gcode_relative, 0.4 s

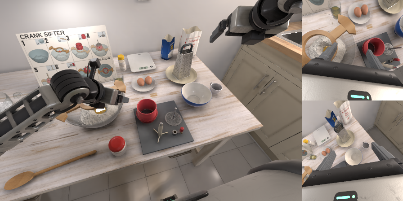R 432 -376 342, 65 -27 -71, -38 -93 0, 110. L 464 27 157, 50 -33 -80, -56 -83 0, 89. Base. Head -16 50. Camera 114 -21 519, 62 -17 -76, -27 -96 0

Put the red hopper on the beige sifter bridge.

T2 G91 G1 X-38.9 Y-72.2 Z-9.7 A2.3 B3.3 C-4.7 S109.5
